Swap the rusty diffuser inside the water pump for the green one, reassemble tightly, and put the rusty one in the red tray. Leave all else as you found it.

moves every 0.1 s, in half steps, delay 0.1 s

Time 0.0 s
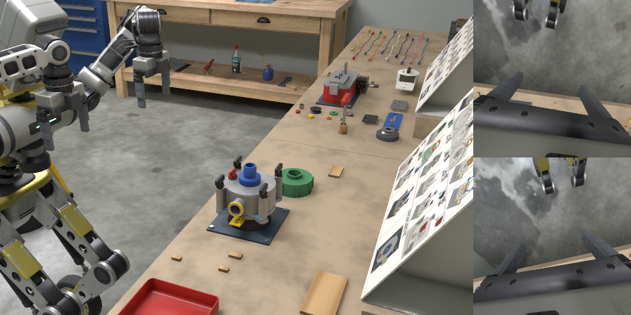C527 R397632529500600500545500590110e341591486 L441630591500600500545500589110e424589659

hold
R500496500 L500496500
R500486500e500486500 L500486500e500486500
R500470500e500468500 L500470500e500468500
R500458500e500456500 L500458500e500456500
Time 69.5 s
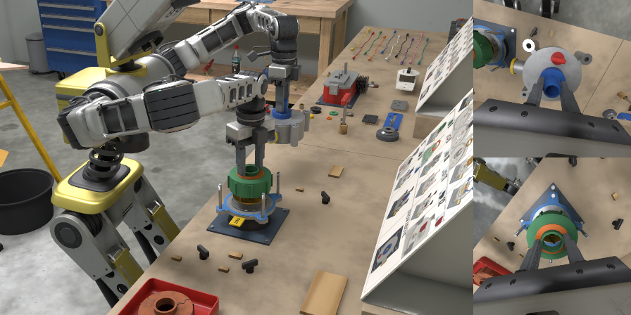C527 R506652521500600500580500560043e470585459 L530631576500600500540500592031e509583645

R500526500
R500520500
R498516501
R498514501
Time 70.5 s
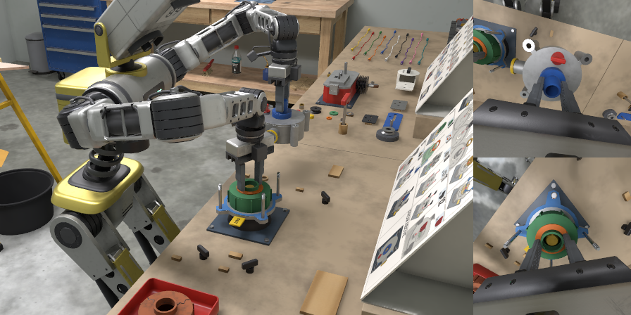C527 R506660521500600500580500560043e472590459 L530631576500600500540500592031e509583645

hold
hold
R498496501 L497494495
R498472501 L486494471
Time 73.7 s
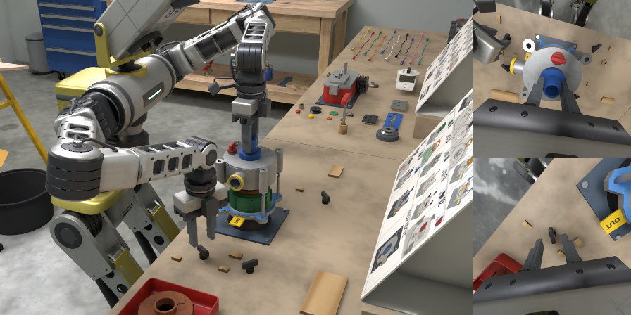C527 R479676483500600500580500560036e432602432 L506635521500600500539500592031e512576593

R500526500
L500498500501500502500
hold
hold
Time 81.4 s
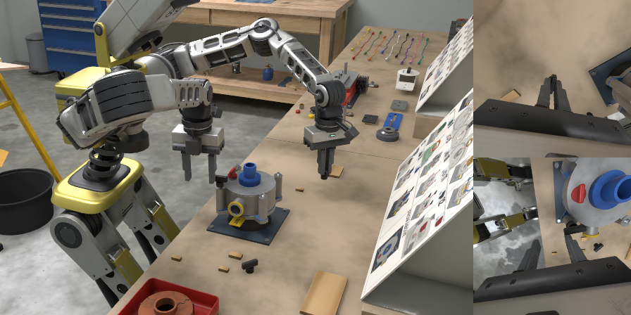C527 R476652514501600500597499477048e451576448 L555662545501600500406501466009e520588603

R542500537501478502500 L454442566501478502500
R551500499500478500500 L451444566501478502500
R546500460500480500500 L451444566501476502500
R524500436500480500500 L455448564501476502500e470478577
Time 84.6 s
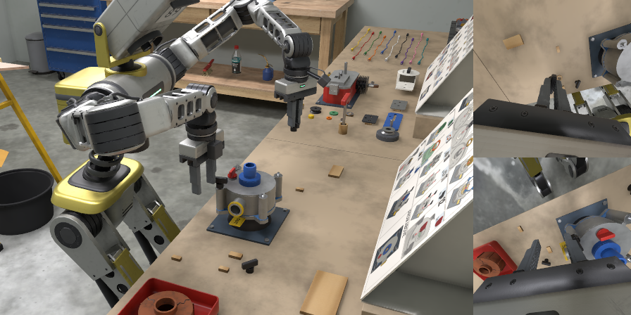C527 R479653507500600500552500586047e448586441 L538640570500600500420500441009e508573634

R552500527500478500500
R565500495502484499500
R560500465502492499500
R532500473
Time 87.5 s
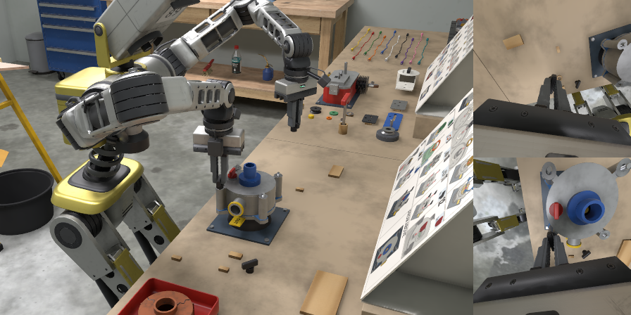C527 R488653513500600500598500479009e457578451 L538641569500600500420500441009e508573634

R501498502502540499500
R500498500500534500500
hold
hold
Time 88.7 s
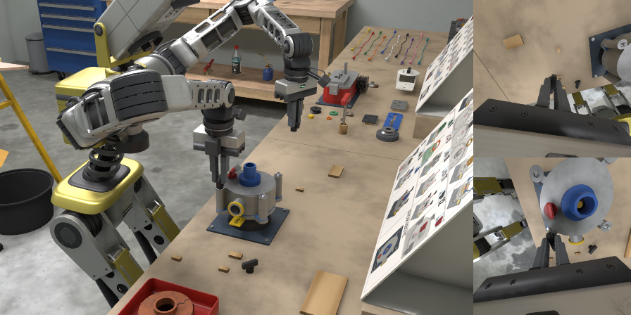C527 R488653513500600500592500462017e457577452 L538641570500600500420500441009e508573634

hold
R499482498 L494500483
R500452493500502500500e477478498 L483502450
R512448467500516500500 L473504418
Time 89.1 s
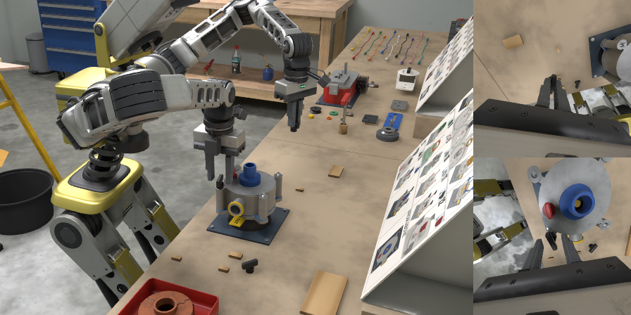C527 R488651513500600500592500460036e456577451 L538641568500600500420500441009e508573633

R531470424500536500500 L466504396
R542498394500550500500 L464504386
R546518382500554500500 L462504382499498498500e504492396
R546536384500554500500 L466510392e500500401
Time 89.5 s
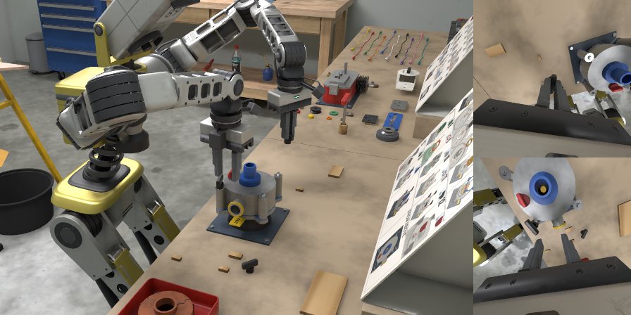C527 R494644499500600500580500441036e447577445 L531641548500600500420500441009e512571616

R543552388500552500500 L470520410e498508414
R537568404498546501500 L480528437e500514439
R528584428497534499500 L491532470e504514469
R517588459497520499500e511546488 L497532492e507514489
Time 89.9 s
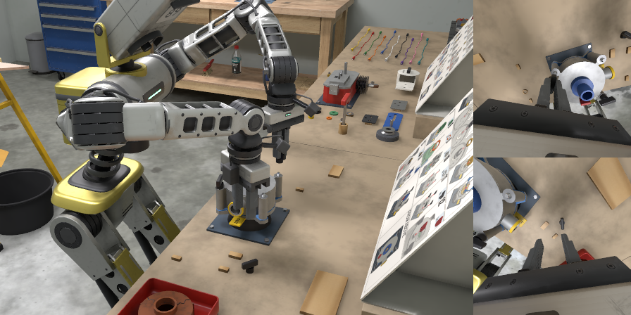C527 R503654476500600501553501415036e443585439 L525645529501600500420501440009e511572597

R507580484e513546490 L500532500e507512496
R502558496 L500524500e505510497
R501528502 L501512502e502504499
hold
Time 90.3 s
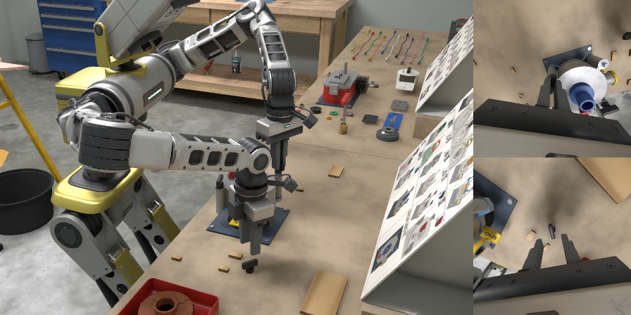C527 R505671471500600500545500411036e445593438 L524651528501600500420501440009e513574596

hold
hold
R500520500 L500504500501540502500
R500540500500502500500 L500502500501578502500
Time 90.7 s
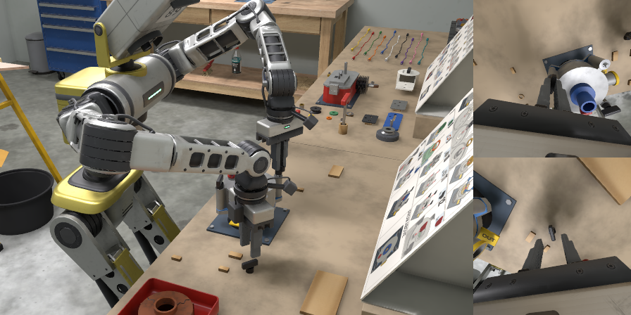C527 R505671471500600500545500411036e445593438 L524652528501600500420501440009e513574596

R500548500 L500502500500594500500
R500544500 L500502500500596500500
R500528500 L500502500500596500500e510518505
L500502500500590500500
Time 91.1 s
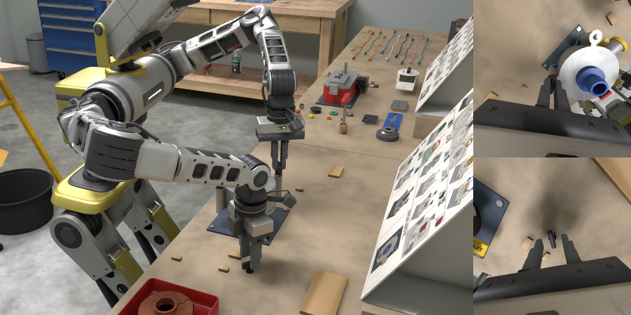C527 R505680471500600500544500410036e448597438 L524652528500600500400500497009e515579597

L500498500500558500500
L500494500500524500500
hold
hold
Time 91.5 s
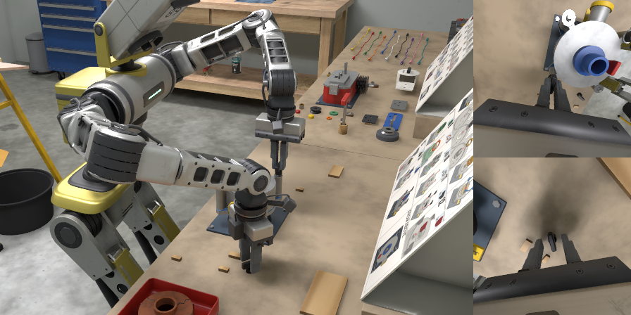C527 R505682471500600500544500410036e448598438 L524652528500600499408500539009e516581598

R500498500502500499464 L500494500500500500539
hold
hold
R500502500
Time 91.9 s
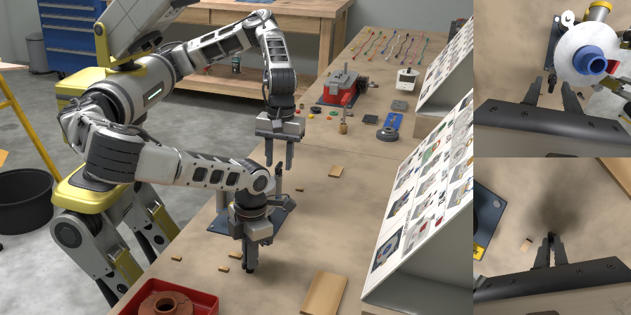C527 R505681471500600500544500410009e448598438 L524651528500600499408501539048e516581598

R500496500 L505502504500498500500
R500472500 L529504520500492500500
R500444500 L552506531501484502500
R497422499 L560504512501478502500
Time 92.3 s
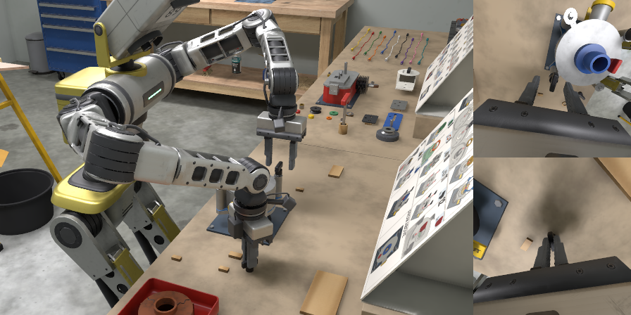C527 R505679471500600501544500410009e447597437 L527651529500600499407501537048e517581600

R492416495498498501500 L549502481500478500500
R483414487500492500500 L526502451501478497500
R471416483501488502500 L498502440499480498500
R461418479501484502500 L467500450499480498500
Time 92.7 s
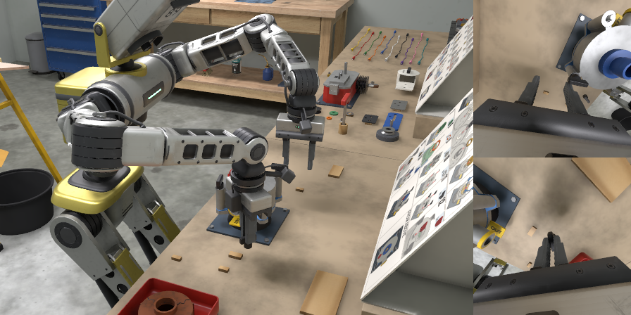C527 R503662470501600500547500412009e441592436 L537652527500600500402500522048e517584595

R459420476500484500500 L450500480500478500500
R461428479500484500500 L451500519500478500500e493472523
R468440482499486503500 L463500554500478500500e498468553
R482466490499492503500 L492500571500480500500e503478566
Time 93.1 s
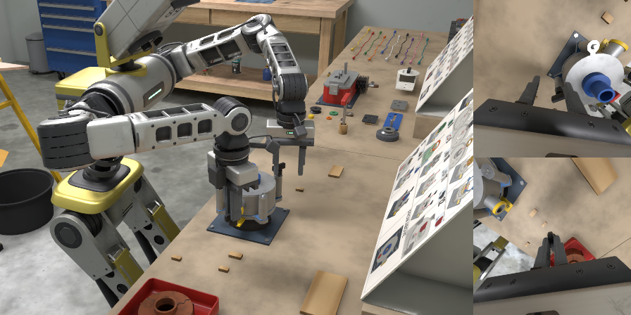C527 R495645465501600501556500417009e429590434 L528652522500600500400500507048e515582592

R493488497 L522500569501480502500e505490561
L545500538501478502500
L553502502500478500500
L543502466500480500500
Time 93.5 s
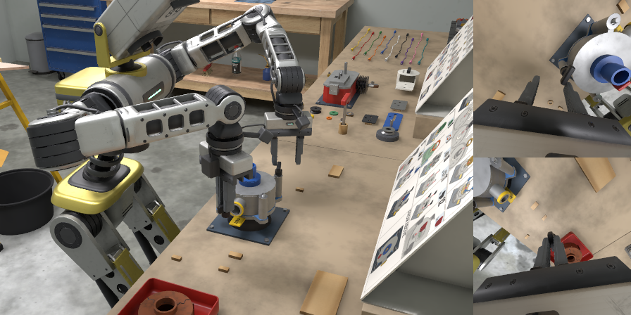C527 R492640464500600501559500420009e427589433 L531652534500600500400500491048e516579603

L521500442500480500500
L489500441500478500500
L463500459500478500500
L448500499499480498500
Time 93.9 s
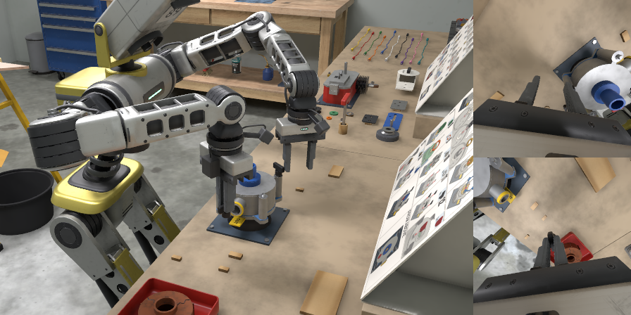C527 R493641464500600500559500420009e427589433 L536652526500600500403500475048e516582593

L444500535499480498500
L465500562500478500500
L494500570501478502500e498478560
L527500551501480502500
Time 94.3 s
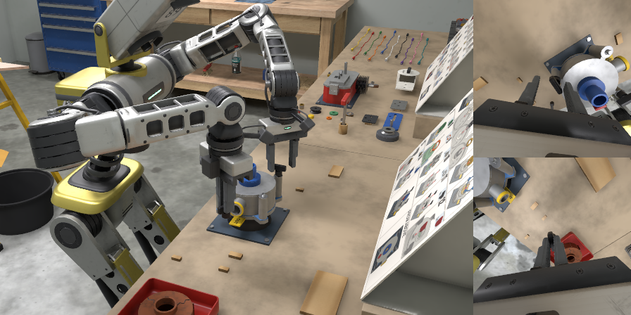C527 R493641464500600501559501420009e427589433 L526652530501600500408501461048e514577599

L549502522500480500500
L554502485500478500500
L542500455500478500500
L512500443500480500500
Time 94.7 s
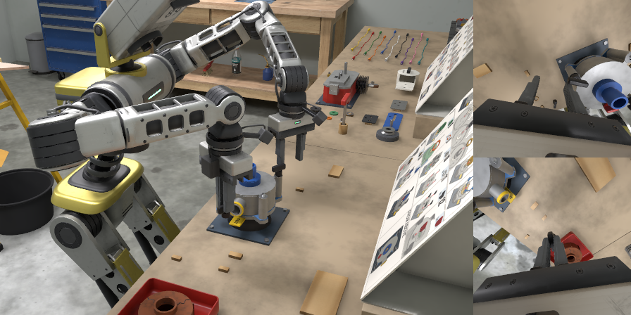C527 R493641464500600500559500420009e427589433 L533652536500600500415500447048e515577603

L478500450500480500500
L451500478499478498500
L437500509499478498500
L445500544500478500500
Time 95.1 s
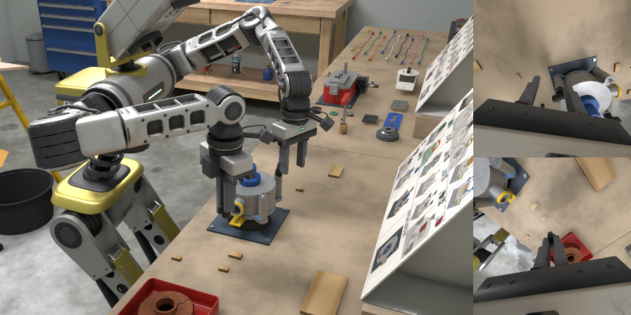C527 R493641464500600501559500420009e427589433 L531652527500600500425500434047e514578594

L466500563501480502500e491468553
L505500558500480500500
L535502537500480500500
L555502506501478502500
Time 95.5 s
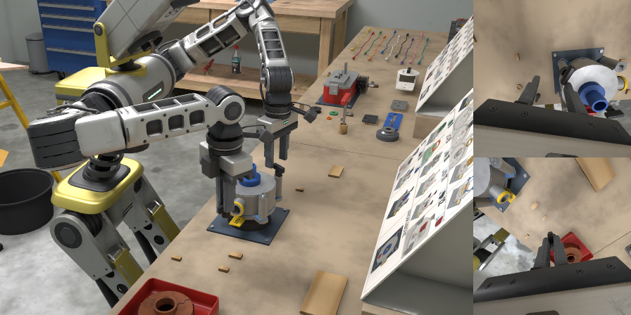C527 R492641464500600501559500420009e427589433 L524652537501600500436500423048e512571604

L558502476501478502500
L534500453500478500500
L499500446500480500500
L461500460499480498500
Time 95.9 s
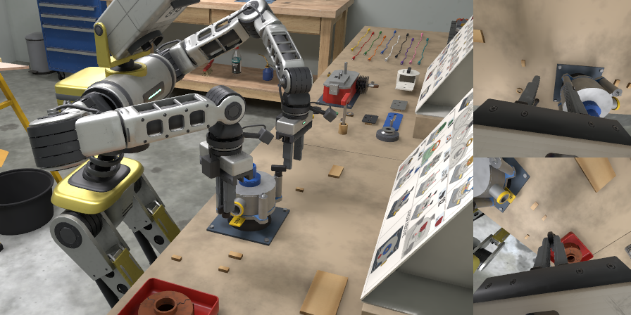C527 R493641464500600500559500420009e427589433 L534653534499600500449500414048e514575599

L437500485499480498500
L434500520
L449500539500496500500
L487500506
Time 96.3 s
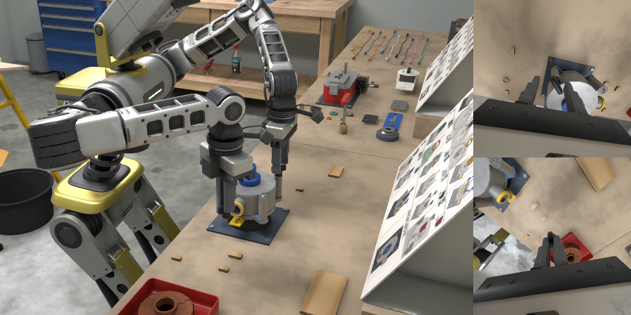C527 R493641464500600501559501420009e427589433 L524653531501600500460500408048e511571597

L519500462
L521502458
hold
hold
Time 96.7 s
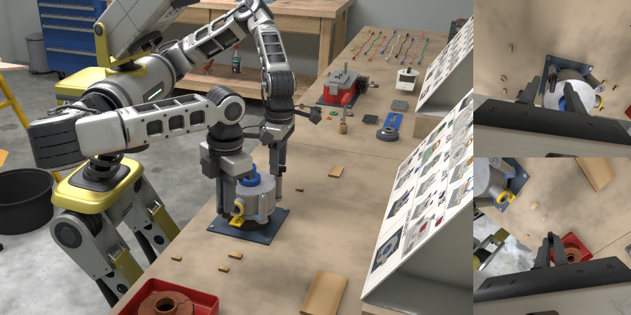C527 R493641464500600501559501419009e427589433 L524653528500600500461500408048e511572594

hold
L502500499
hold
hold
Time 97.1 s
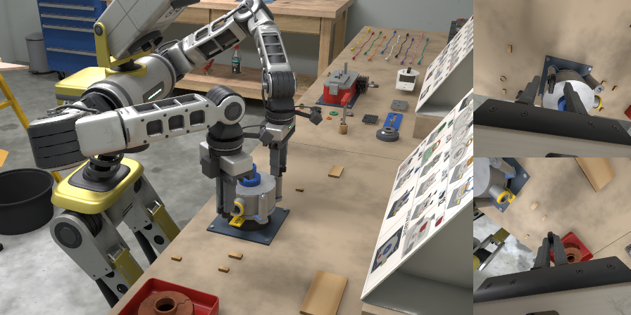C527 R493641464500600501559500420009e427589433 L524653528501600500461500408048e511572594

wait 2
L500500500500500500460
L500500500500500500460
L500500500500500500460
hold
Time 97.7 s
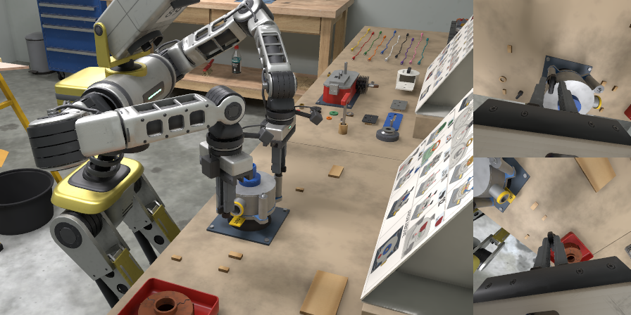C527 R493641464500600501559500420009e427589433 L524653528501600500461500408010e511572594

hold
hold
L502500499500520500500
L502500499500558500500e508510505
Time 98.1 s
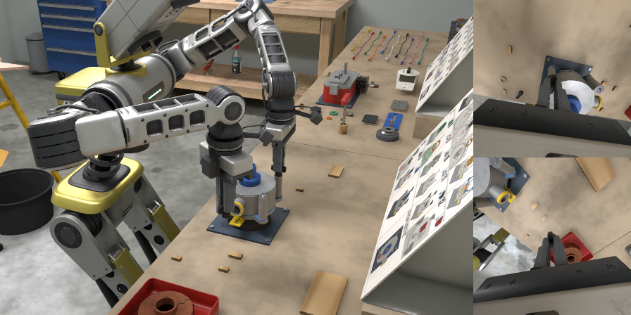C527 R493641464500600501559500420009e427589433 L524653528501600500459500409009e511572594

L502500499500586500500
R502502499 L500500500501594502500
L500500500501596502500
L500500500501596502500
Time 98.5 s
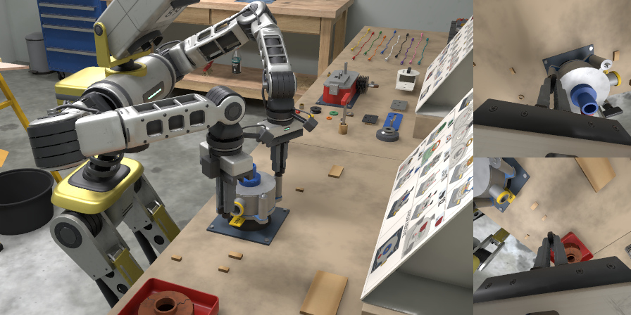C527 R493641464500600501559500420009e427589433 L524653528500600500415500447009e513576596

L500500500500598500500e510518505
L500500500500598500500
L500500500502578499500
L500500500502542499500
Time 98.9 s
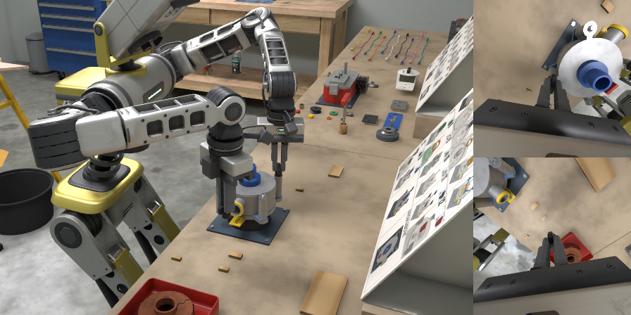C527 R493641464500600501559500420009e427589433 L524653528500600500401500511009e516580597

hold
hold
L500500500500506500526
hold
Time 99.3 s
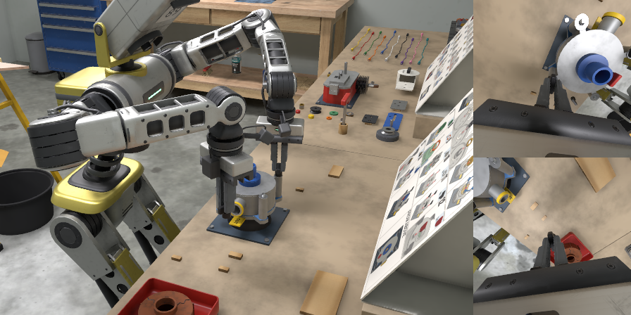C527 R493641464500600501559500420009e427589433 L524653528501600500402501520010e516581597

hold
hold
R501500506 L500494500
R517500532 L498468504500498500500
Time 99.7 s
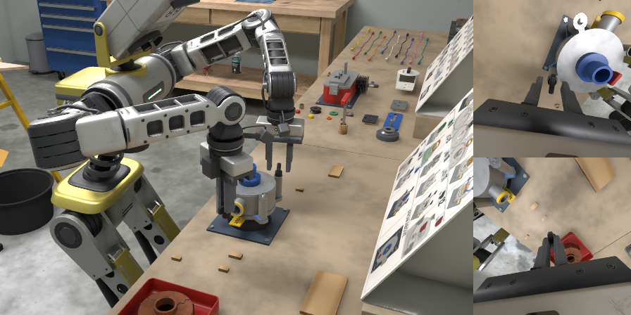C527 R493641464500600501559500419009e427589433 L524653528501600500403501523036e516581597

R534502562 L492444514500490500500
R548504588e576464535 L471454548500468500500
R553504601e588462547 L447482582500444500500
R558502608499500498500e593468555 L437504603499428503500
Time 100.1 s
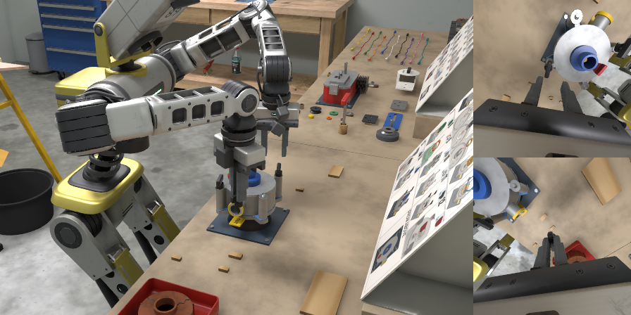C527 R500642478499600500559500420009e438585438 L520644535501600500400501507036e514576603

R557506606e590476562 L433520605499426503500e472464591
R550516591 L436542601501430502500
R540522572 L441562591501436502500
R524530542 L459582566501452502500
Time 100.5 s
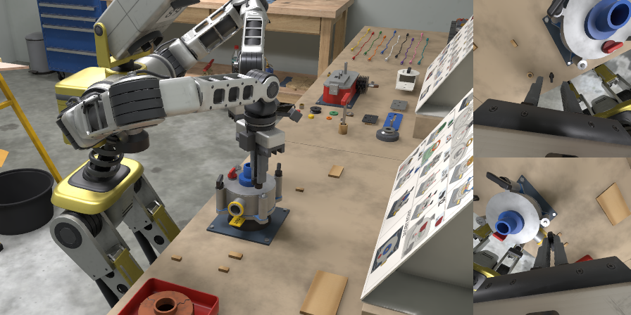C527 R511644499500600500559500420009e457579450 L507650556500600500410500456036e509569621

R510534515 L475592539501470502500
R501534502 L487586517
R500528500500498500500 L494570506500496500500e530544484
R500516500 L498540501e522536493
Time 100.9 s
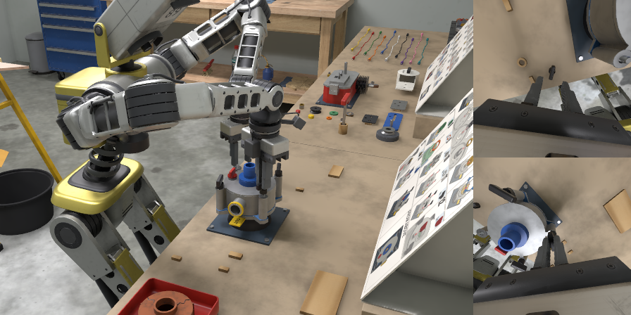C527 R514651502500600500559500420009e462582453 L502668564499600500420500440036e511573624

L500514500
R499506498500500500500
hold
hold
hold
L502500499
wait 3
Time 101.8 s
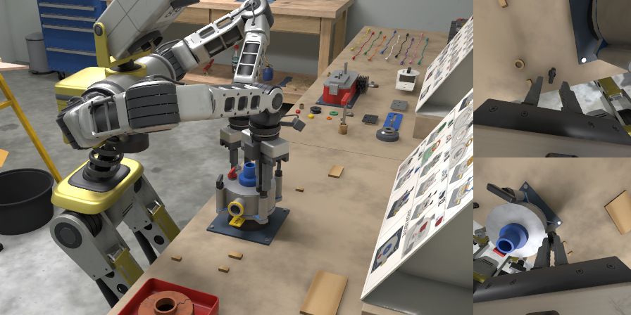C527 R514651503500600500560500420009e462582453 L502672564500600500420500440036e514577623

R500506500500538500500 L502520499e512522500
R500504500500578500500 L502540499e521544496
R500504500500596500500 L501548502e521546496
R500504500500596500500 L500544500e517540494
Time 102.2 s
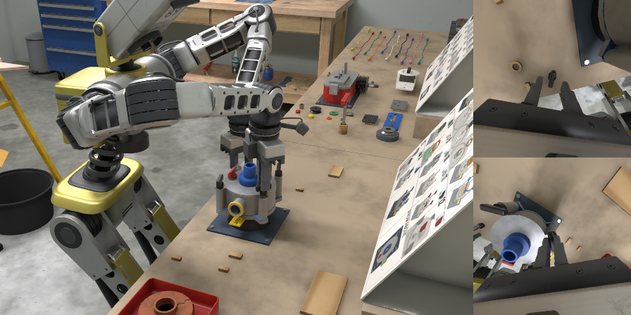C527 R514651503500600500528500404009e462581454 L502677564500600500420500440036e516582622

R500504500500596500500 L500528500e511526498
R500504500500590500500 Le503510498
R500500500500558500500
R500496500
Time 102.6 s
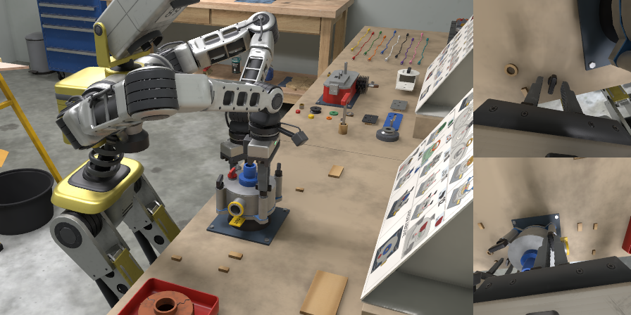C527 R514651502500600500464500407009e462577456 L502682564500600500420500440036e519587622

hold
hold
R500494500500500500539 L500500500500500500464
hold
hold
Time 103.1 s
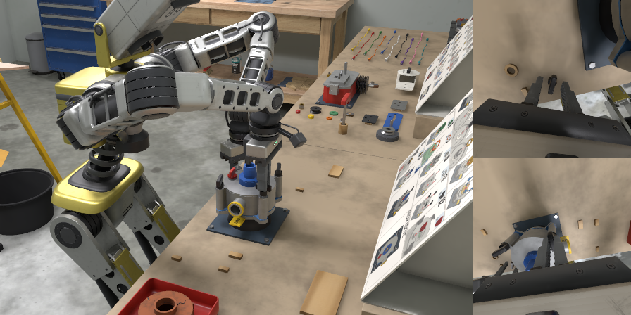C527 R514651502500600500461500408010e462577456 L502682564500600500420500440034e519587622

hold
R500502500
hold
R509504485500496500500 L500482500
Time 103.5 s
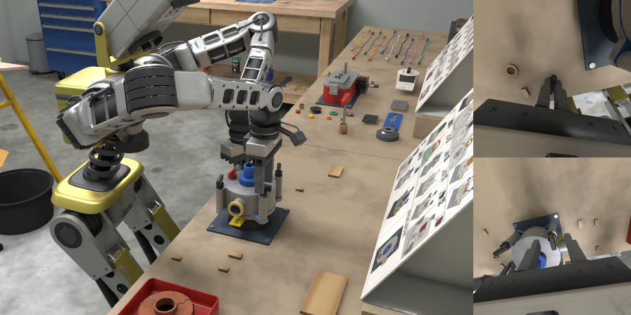C527 R514651503500600500461500408048e462576456 L502682564500600500420500440009e519587622

R527506457500488500500 L500452500
R524508440500482500500 L503428501500508500500
R496504441500478500500 L509414506502520499500
R466502460500478500500 L518416514502544499500
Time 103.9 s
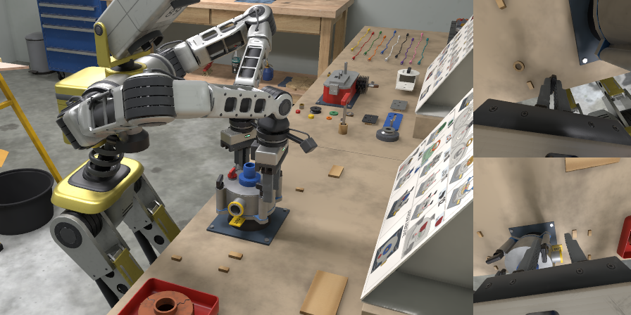C527 R517652494500600500470500405048e461579454 L503671564500600500418500443009e516583625

R442502487500480500500e457492473 L528426523500574500500
R443502519498480501500 L537436529500592500500
R462500545498478501500 L540444530500600500500
R499498552500478500500 L542448530502602499500e483508544
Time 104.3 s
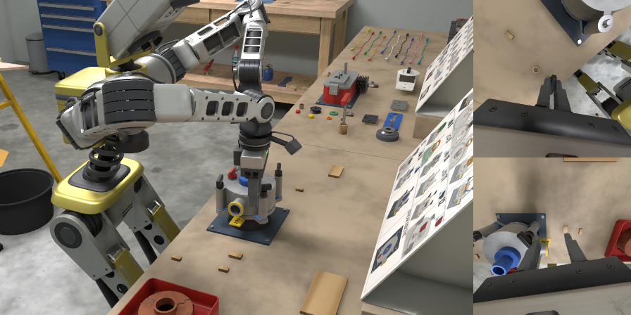C527 R507652493500600500485500401047e454579448 L509655569500600499400500494009e511580637

R537500545501478502500 L541450531502602499500e483506537
R563500522501478502500 L540448530500600500500e485508533
R572500495500478500500 L539450528500596500500e488510526
R557502467501480497500 L530464521502574499500e492508517
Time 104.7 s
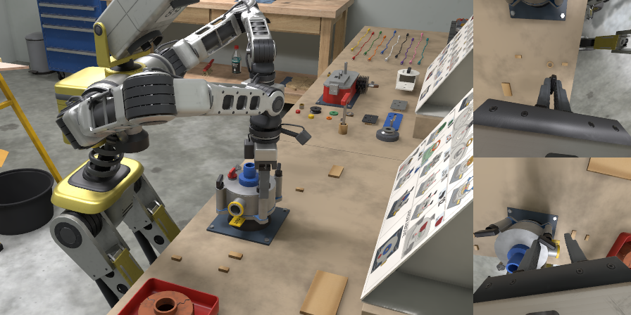C527 R515652500499600500501500400048e461579454 L517644575500600499422501563009e507582646

R520502450501480497500 L515484509502538499500e497504507
R482500448499480498500
R450500465500480500500
R440500495500478500500
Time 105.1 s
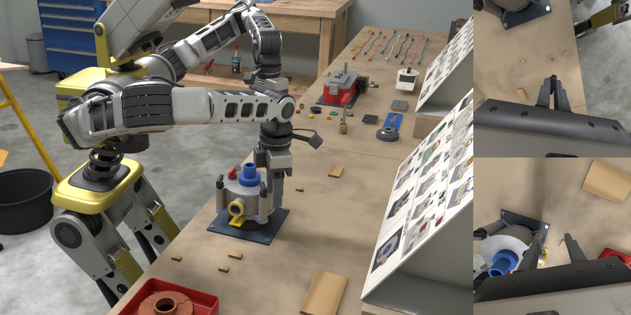C527 R518652491500600500516500401048e461582452 L520641577500600500440500580009e506583648

R449500524500478500500 L498500501
R482500547500478500500
R519500557500478500500
R547502546501478502500
